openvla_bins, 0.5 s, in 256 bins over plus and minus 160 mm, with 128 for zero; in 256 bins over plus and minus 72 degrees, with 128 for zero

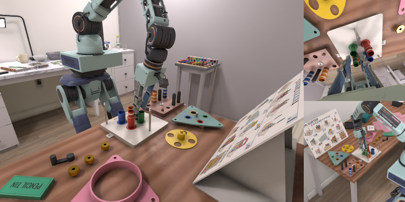R -46 19 667, -26 76 59, -68 29 -68, 30. Base. Camera 1153, 2 -91 -40

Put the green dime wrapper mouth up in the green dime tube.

133 96 125 125 134 128 79 128 128 128
